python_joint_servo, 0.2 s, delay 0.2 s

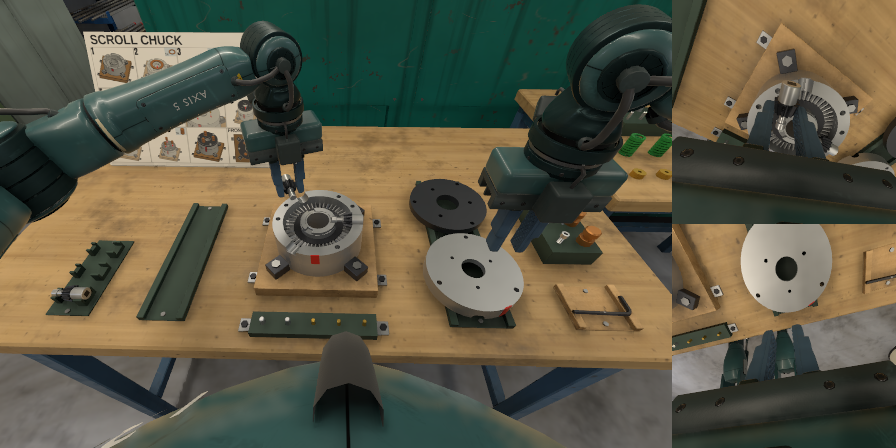R joints 102 56 -89 125 -78 96 -110, 358 -206 1040, 0 -1 -100, -2 -100 1, 20. L joints 82 23 -75 84 -99 102 81, 510 93 993, 0 0 -100, 37 -93 0, 24. Torso joints 403. Base. Head 2 47. Camera 109 2 1331, 68 2 -73, 3 -100 0
right.servo_j([1.772, 0.985, -1.548, 2.179, -1.367, 1.670, -1.915])
right.gripper.move(0.020)
left.servo_j([1.436, 0.409, -1.302, 1.468, -1.723, 1.772, 1.408])
left.gripper.move(0.024)
torso.move(0.403)
base.move(0.000, 0.000, 0.000)
head.move(0.028, 0.820)

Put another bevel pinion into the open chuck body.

right.servo_j([1.772, 0.987, -1.547, 2.180, -1.367, 1.669, -1.916])
left.servo_j([1.417, 0.326, -1.318, 1.387, -1.757, 1.738, 1.561])
left.gripper.move(0.000)
